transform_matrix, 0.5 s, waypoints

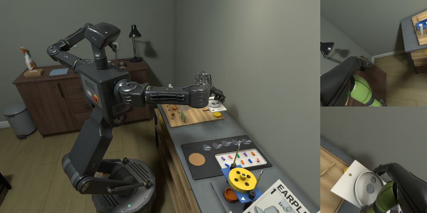R 553 -375 177, 1 -1 -100, 87 -50 2, 92, tips 15 -6 124, 24 101 125, 6 101 125, -10 42 56, -22 41 51. L 314 483 385, 0 0 -100, -100 0 0, 96, tips 15 12 123, 21 -106 124, 4 -106 125, -13 -107 122, -28 -104 102. Base. Camera -376 -891 815, 56 62 -55, 73 -68 -3
right matrix: 0.495 0.869 0.013 0.553 0.869 -0.495 -0.014 -0.375 -0.006 0.018 -1.000 0.177; gripper: 0.092; thumb: 0.015 -0.006 0.124; index: 0.024 0.101 0.125; middle: 0.006 0.101 0.125; ring: -0.010 0.042 0.056; little: -0.022 0.041 0.051
left matrix: 0.000 -1.000 -0.001 0.314 -1.000 0.000 -0.002 0.483 0.002 0.001 -1.000 0.385; gripper: 0.096; thumb: 0.015 0.012 0.123; index: 0.021 -0.106 0.124; middle: 0.004 -0.106 0.125; ring: -0.013 -0.107 0.122; little: -0.028 -0.104 0.102
base: 0.000 0.000 0.000

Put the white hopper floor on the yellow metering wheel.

right matrix: 0.494 0.869 0.005 0.425 0.869 -0.494 -0.024 -0.510 -0.018 0.017 -1.000 0.246; gripper: 0.077; thumb: 0.016 0.014 0.127; index: 0.023 0.089 0.127; middle: 0.007 0.092 0.126; little: -0.021 0.041 0.051
left matrix: 0.000 -1.000 -0.001 0.313 -1.000 0.000 -0.001 0.482 0.001 0.001 -1.000 0.385
